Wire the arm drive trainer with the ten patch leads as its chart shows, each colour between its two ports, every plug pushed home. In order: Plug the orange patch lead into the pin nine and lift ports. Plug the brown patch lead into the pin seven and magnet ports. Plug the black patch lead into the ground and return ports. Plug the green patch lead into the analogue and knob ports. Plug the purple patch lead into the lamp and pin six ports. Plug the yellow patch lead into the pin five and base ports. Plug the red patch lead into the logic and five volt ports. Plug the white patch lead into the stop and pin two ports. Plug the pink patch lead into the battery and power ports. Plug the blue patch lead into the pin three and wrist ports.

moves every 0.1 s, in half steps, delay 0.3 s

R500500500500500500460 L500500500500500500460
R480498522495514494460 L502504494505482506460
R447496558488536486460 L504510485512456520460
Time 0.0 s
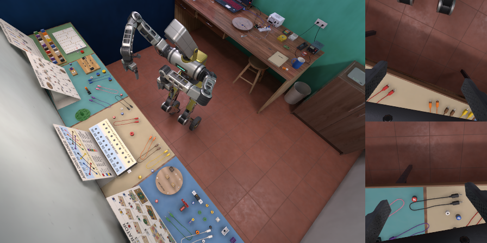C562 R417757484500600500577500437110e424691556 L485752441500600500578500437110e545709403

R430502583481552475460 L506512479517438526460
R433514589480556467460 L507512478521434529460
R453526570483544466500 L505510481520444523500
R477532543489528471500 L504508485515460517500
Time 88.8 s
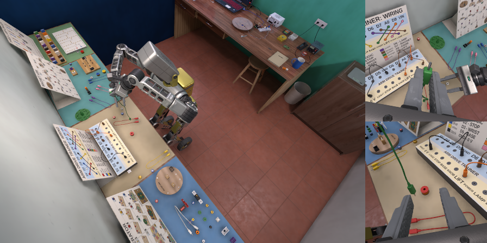C562 R407762413521553418403501475040e395740530 L418688386430571507511501599011e516679356

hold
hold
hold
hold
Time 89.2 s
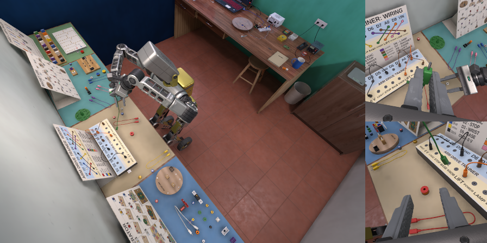C562 R407762413521553418403501475040e395740530 L418688386430571507511501599011e516679356

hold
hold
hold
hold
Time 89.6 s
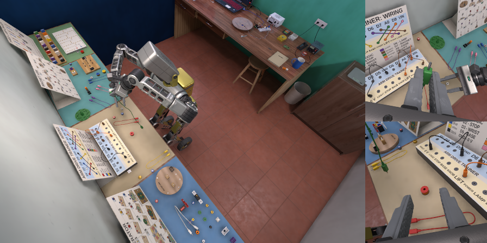C562 R407762413521553418403501475040e395740530 L418688386430571507511501599011e516679356

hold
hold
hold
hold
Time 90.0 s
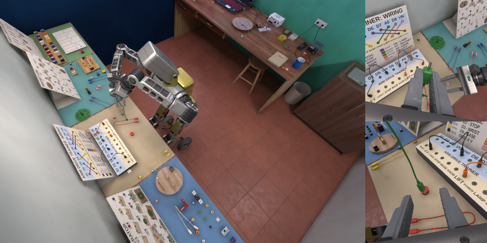C562 R407762413521553418403501475040e395740530 L418688386430571507511501599011e516679356

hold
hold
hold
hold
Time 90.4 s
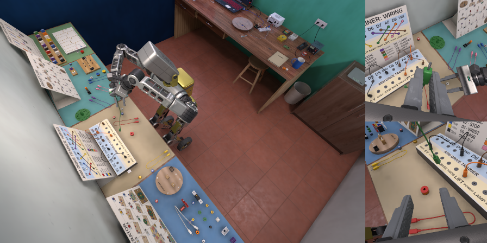C562 R407762413521553418403501475040e395740530 L418688386430571507511501599011e516679356

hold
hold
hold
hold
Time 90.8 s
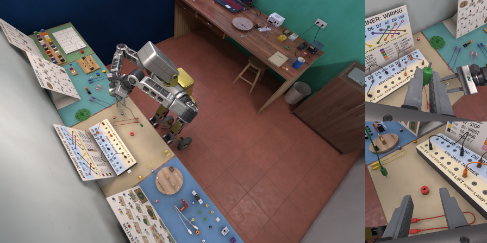C562 R407762413521553418403501475040e395740530 L418688386430571507511501599011e516679356

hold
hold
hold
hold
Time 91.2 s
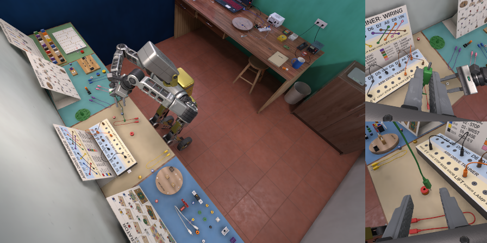C562 R407763413521553418403501475040e395740530 L418688386430571507511501599011e516679356

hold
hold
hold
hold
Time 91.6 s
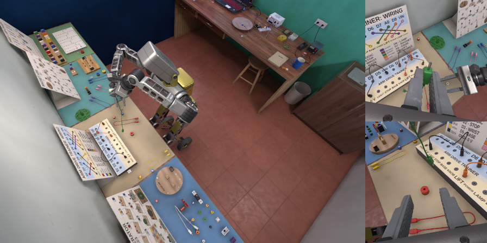C562 R407762413521553418403501475040e395740530 L418688386430571507511501599011e516679356

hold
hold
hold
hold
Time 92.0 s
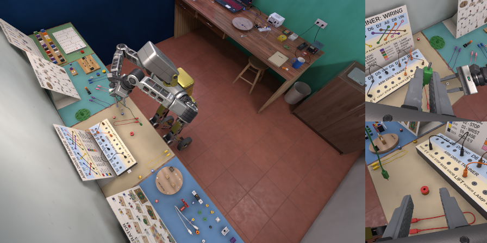C562 R407763413521553418403501475040e395740530 L418688386430571507511501599011e516679356

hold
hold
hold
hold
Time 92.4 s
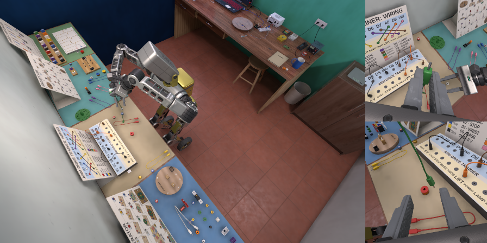C562 R407762413521553418403501475040e395740530 L418688386430571507511501599011e516679356

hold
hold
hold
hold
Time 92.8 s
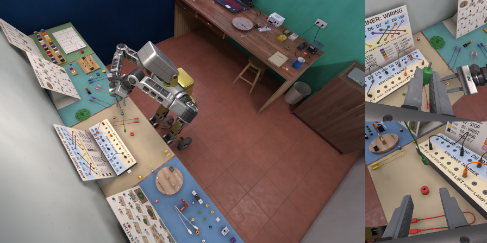C562 R407762413521553418403501475040e395740530 L418688386430571507511501599011e516679356

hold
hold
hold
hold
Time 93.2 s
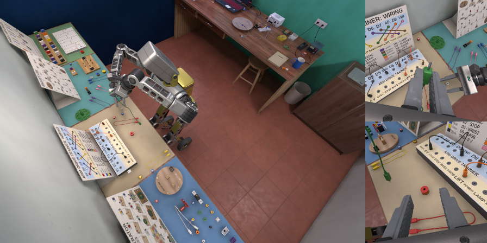C562 R407762413521553418403501475040e395740530 L418688386430571507511501599011e516679356

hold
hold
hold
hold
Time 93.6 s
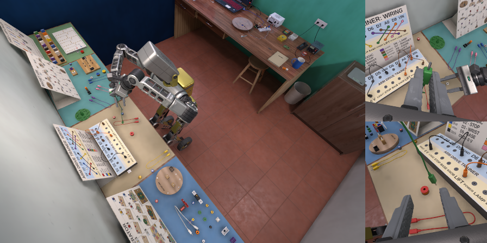C562 R407762413521553418403501475040e395740530 L418688386430571507511501599011e516679356

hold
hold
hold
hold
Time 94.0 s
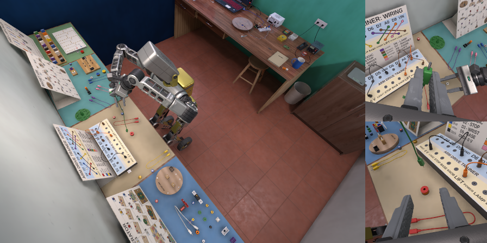C562 R407763413521553418403501475040e395740530 L418688386430571507511501599011e516679356

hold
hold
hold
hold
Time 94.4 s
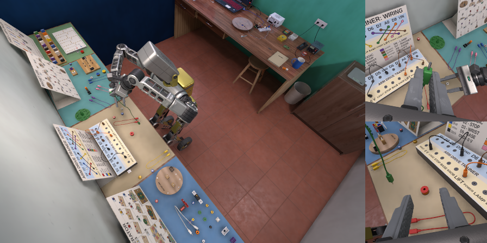C562 R407762413521553418403501475040e395740530 L418688386430571507511501599011e516679356

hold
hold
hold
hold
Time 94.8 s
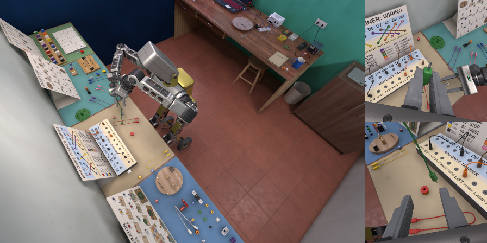C562 R407762413521553418403501475040e395740530 L418688386430571507511501599011e516679356

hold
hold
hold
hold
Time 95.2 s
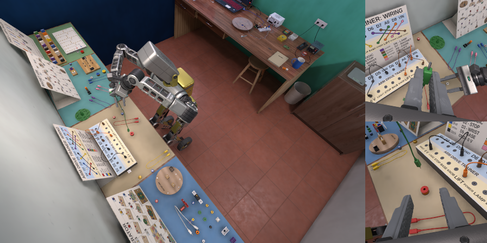C562 R407762413521553418403501475040e395740530 L418688386430571507511501599011e516679356

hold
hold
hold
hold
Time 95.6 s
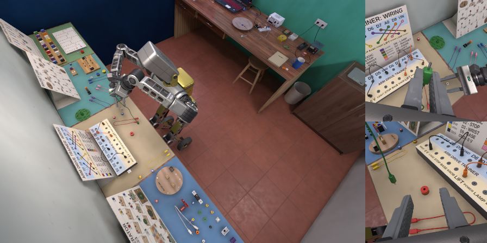C562 R407762413521553418403501475040e395740530 L418688386430571507511501599011e516679356

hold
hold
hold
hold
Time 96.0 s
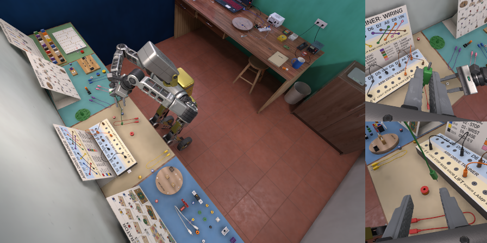C562 R407762413521553418403501475040e395740530 L418688386430571507511501599011e516679356

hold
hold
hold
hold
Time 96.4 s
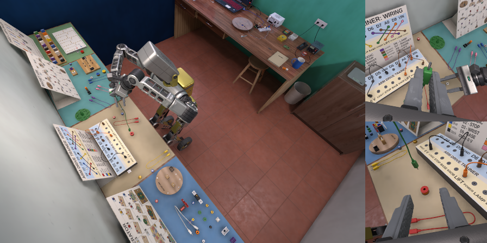C562 R407762413521553418403501475040e395740530 L418688386430571507511501599011e516679356

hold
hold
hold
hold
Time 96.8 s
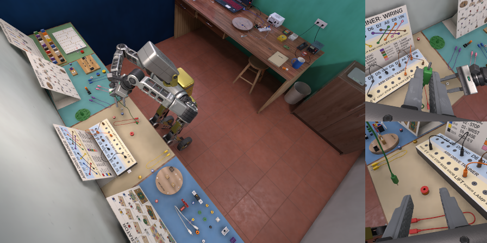C562 R407762413521553418403501475040e395740530 L418688386430571507511501599011e516679356

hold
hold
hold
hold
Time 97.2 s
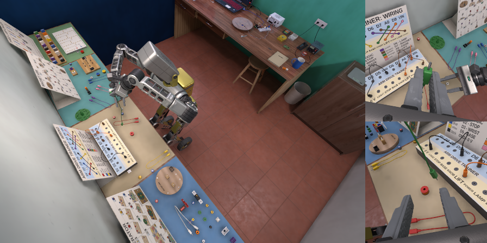C562 R407763413521553418403501475040e395740530 L418688386430571507511501599011e516679356

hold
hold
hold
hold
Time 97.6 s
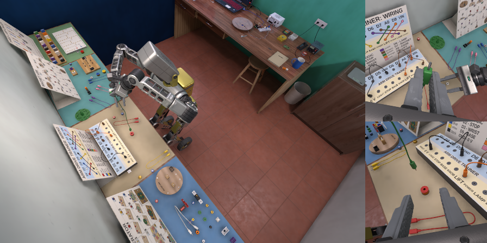C562 R407762413521553418403501475040e395740530 L418688386430571507511501599011e516679356

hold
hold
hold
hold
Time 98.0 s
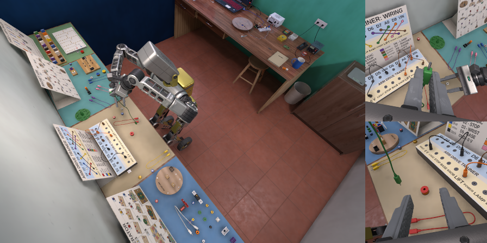C562 R407762413521553418403501475040e395740530 L418688386430571507511501599011e516679356

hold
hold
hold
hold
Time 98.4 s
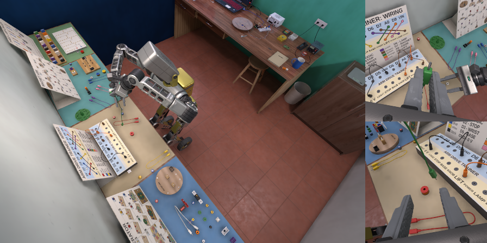C562 R407762413521553418403501475040e395740530 L418688386430571507511501599011e516679356

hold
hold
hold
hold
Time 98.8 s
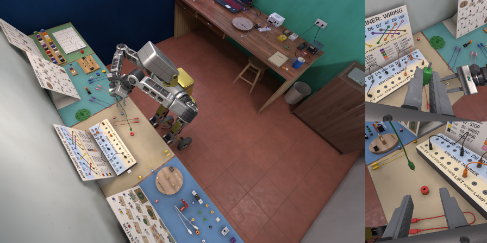C562 R407762413521553418403501475040e395740530 L418688386430571507511501599011e516679356

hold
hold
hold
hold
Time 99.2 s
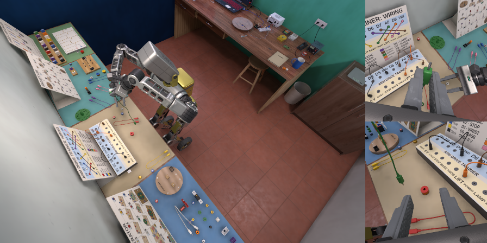C562 R407762413521553418403501475040e395740530 L418688386430571507511501599011e516679356

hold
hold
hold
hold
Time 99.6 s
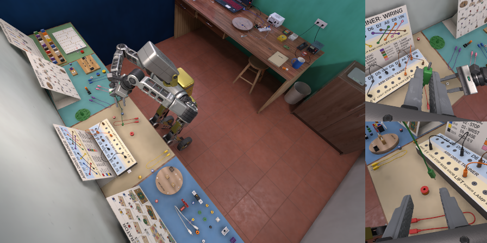C562 R407762413521553418403501475040e395740530 L418688386430571507511501599011e516679356

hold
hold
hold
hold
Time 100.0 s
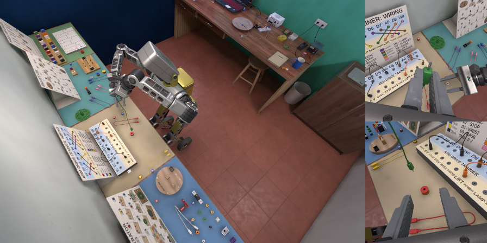C562 R407762413521553418403501475040e395740530 L418688386430571507511501599011e516679356

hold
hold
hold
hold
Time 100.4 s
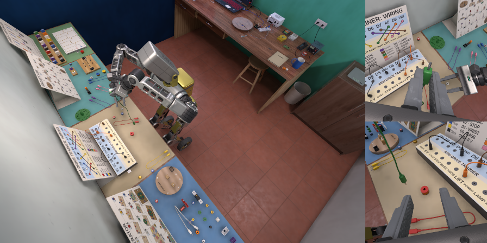C562 R407762413521553418403501475040e395740530 L418688386430571507511501599011e516679356

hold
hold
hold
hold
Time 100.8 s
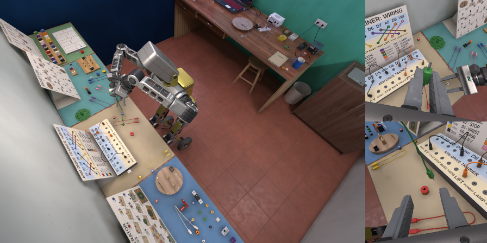C562 R407763413521553418403501475040e395740530 L418688386430571507511501599011e516679356

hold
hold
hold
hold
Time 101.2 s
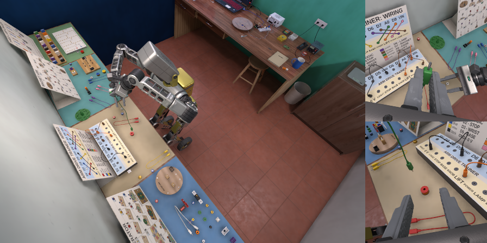C562 R407762413521553418403501475040e395740530 L418688386430571507511501599011e516679356

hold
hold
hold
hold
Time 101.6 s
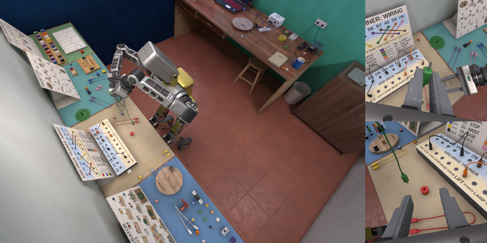C562 R407762413521553418403501475040e395740530 L418688386430571507511501599011e516679356

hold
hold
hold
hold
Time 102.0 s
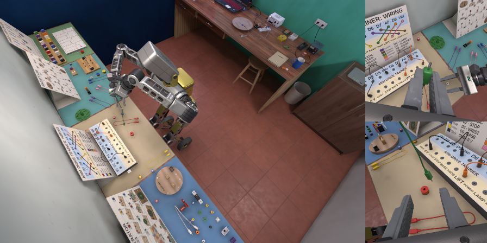C562 R407762413521553418403501475040e395740530 L418688386430571507511501599011e516679356

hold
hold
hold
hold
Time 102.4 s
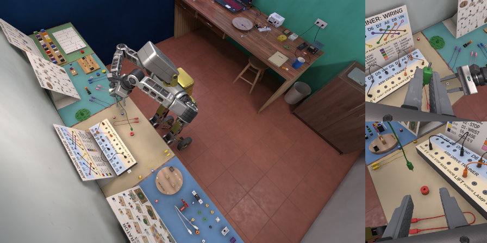C562 R407762413521553418403501475040e395740530 L418688386430571507511501599011e516679356

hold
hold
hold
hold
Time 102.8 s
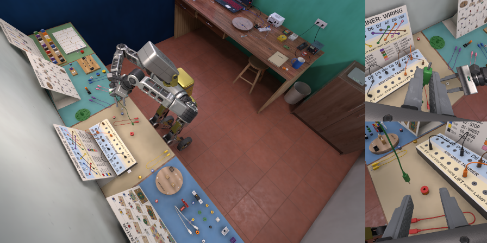C562 R407762413521553418403501475040e395740530 L418688386430571507511501599011e516679356

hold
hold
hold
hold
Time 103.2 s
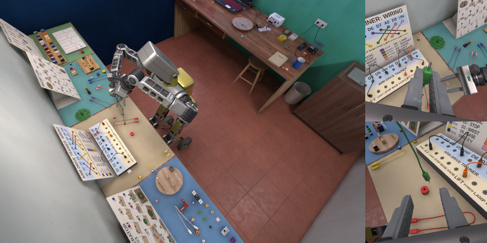C562 R407762413521553418403501475040e395740530 L418688386430571507511501599011e516679356

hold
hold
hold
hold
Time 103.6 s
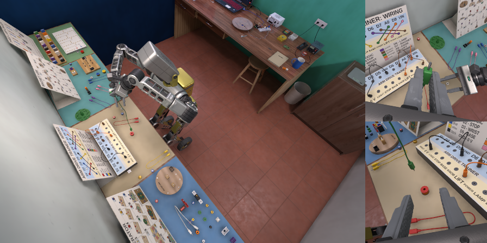C562 R407762413521553418403501475040e395740530 L418688386430571507511501599011e516679356

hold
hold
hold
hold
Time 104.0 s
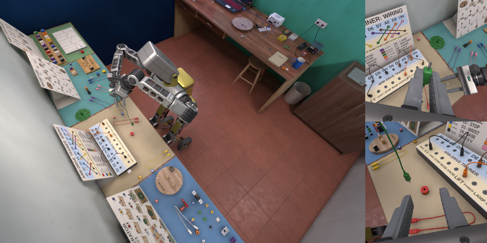C562 R407762413521553418403501475040e395740530 L418688386430571507511501599011e516679356

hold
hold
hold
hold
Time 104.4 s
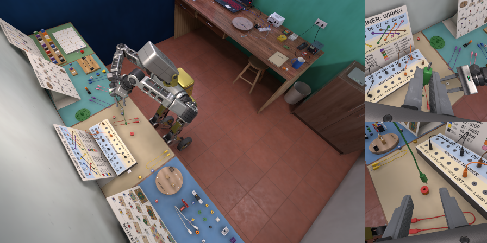C562 R407762413521553418403501475040e395740530 L418688386430571507511501599011e516679356

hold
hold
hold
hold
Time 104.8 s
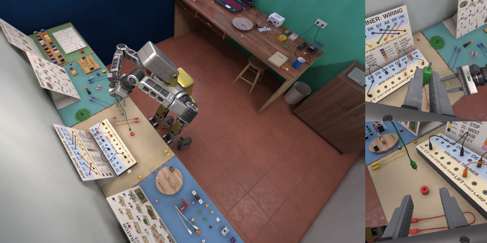C562 R407762413521553418403501475040e395740530 L418688386430571507511501599011e516679356

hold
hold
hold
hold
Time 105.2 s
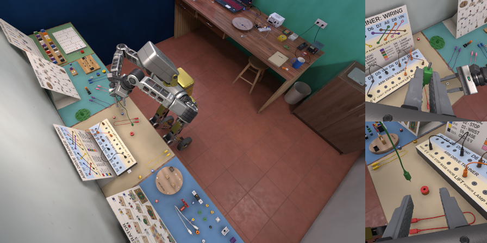C562 R407762413521553418403501475040e395740530 L418688386430571507511501599011e516679356

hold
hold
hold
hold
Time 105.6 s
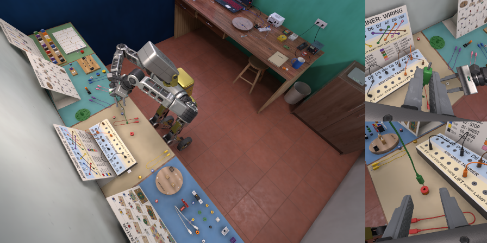C562 R407762413521553418403501475040e395740530 L418688386430571507511501599011e516679356

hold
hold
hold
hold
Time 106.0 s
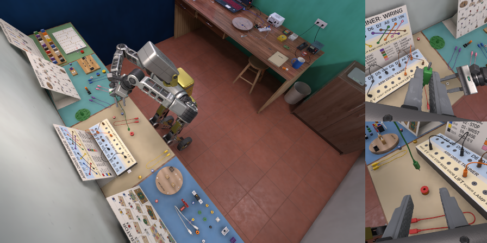C562 R407762413521553418403501475040e395740530 L418688386430571507511501599011e516679356

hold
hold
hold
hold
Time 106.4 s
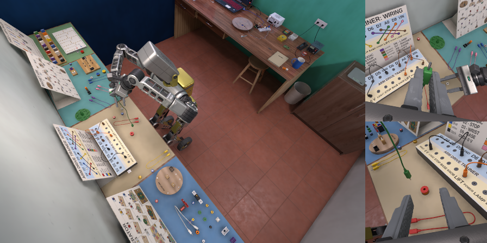C562 R407762413521553418403501475040e395740530 L418688386430571507511501599011e516679356

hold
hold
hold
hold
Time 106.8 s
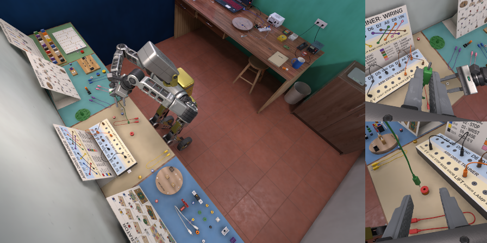C562 R407762413521553418403501475040e395740530 L418688386430571507511501599011e516679356

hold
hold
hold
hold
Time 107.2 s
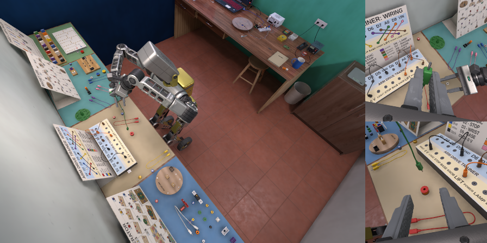C562 R407762413521553418403501475040e395740530 L418688386430571507511501599011e516679356

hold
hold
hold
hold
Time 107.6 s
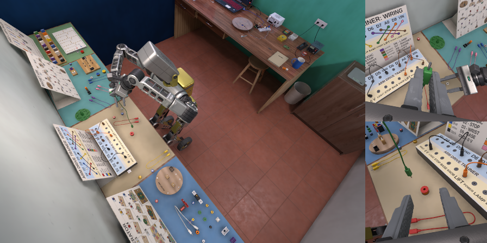C562 R407762413521553418403501475040e395740530 L418688386430571507511501599011e516679356

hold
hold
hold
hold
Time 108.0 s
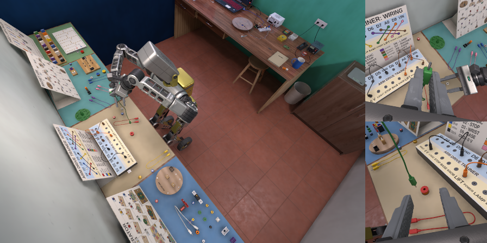C562 R407762413521553418403501475040e395740530 L418688386430571507511501599011e516679356

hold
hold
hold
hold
